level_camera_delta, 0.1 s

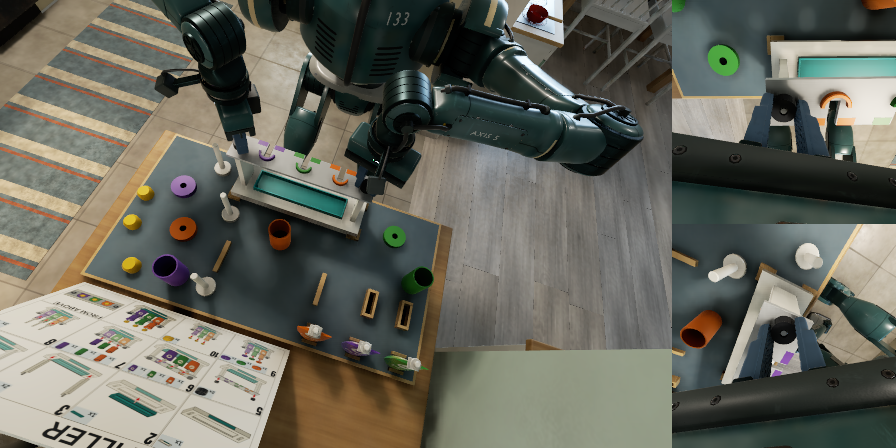R -113 493 373, 1 100 0, -37 0 93, 25. L 134 493 297, 0 100 0, -86 0 51, 24. Base. Camera 1416, 13 91 39, 99 -14 0

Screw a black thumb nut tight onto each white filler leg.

R498501500501526501476 L501501501500526500476 B500500500
